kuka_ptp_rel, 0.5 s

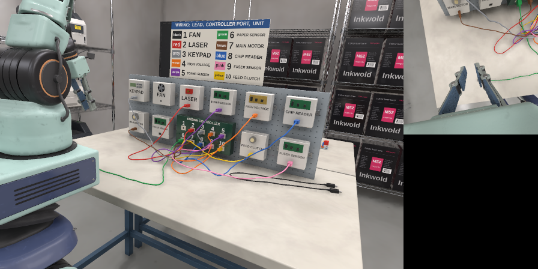R joints -18 21 39 114 -46 46 80, 402 326 205, 38 -1 -93, 9 -100 5, 26. Torso joints 417. Base. Camera -257 -544 369, 85 46 -24, 49 -87 7

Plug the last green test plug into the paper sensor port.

PTP_REL {A1 -1.74, A2 -4.46, A3 -9.50, A4 3.75, A5 17.53, A6 -3.53, A7 -32.51}
